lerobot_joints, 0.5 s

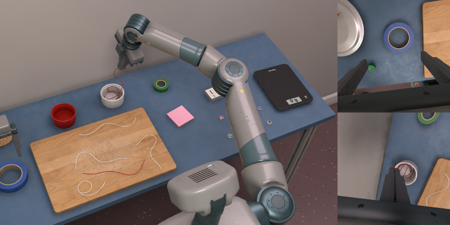R joints 102 17 -89 60 -93 83 -52, 832 -110 164, 33 7 -94, -94 -8 -33, 1. L joints 93 55 -67 94 93 -115 40, 600 404 171, 0 0 -100, 0 -100 0, 128. Torso joints 606. Camera -355 384 1463, 55 -33 -77, -44 -89 7
{"right_j1.pos": 102.0, "right_j2.pos": 17.2, "right_j3.pos": -88.6, "right_j4.pos": 60.0, "right_j5.pos": -92.6, "right_j6.pos": 82.9, "right_j7.pos": -51.8, "right_grip.pos": 1, "left_j1.pos": 92.6, "left_j2.pos": 54.8, "left_j3.pos": -66.6, "left_j4.pos": 93.6, "left_j5.pos": 93.3, "left_j6.pos": -115.3, "left_j7.pos": 39.8, "left_grip.pos": 100, "t1.pos": 605.7}

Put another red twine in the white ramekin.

{"right_j1.pos": 96.3, "right_j2.pos": 12.4, "right_j3.pos": -90.1, "right_j4.pos": 52.3, "right_j5.pos": -91.6, "right_j6.pos": 83.2, "right_j7.pos": -54.9, "right_grip.pos": 2, "left_j1.pos": 92.7, "left_j2.pos": 54.8, "left_j3.pos": -66.6, "left_j4.pos": 93.6, "left_j5.pos": 93.3, "left_j6.pos": -115.3, "left_j7.pos": 39.9, "left_grip.pos": 100, "t1.pos": 605.7}
